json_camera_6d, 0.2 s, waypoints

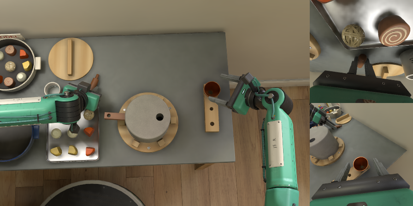R 202 -47 1307, -68 -23 69, 47 -86 18, 72. L -210 -48 1374, 19 -31 93, -94 -33 8, 21. Base. Camera 1348, 0 -22 -98
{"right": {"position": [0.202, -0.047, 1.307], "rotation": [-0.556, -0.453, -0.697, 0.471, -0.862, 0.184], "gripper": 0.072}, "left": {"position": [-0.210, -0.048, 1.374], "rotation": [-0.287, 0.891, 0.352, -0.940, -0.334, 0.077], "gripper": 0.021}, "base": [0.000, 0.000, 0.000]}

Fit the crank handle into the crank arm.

{"right": {"position": [0.202, -0.047, 1.307], "rotation": [-0.556, -0.453, -0.697, 0.471, -0.862, 0.184], "gripper": 0.072}, "left": {"position": [-0.210, -0.051, 1.363], "rotation": [-0.287, 0.891, 0.353, -0.939, -0.334, 0.078], "gripper": 0.012}, "base": [0.000, 0.000, 0.000]}
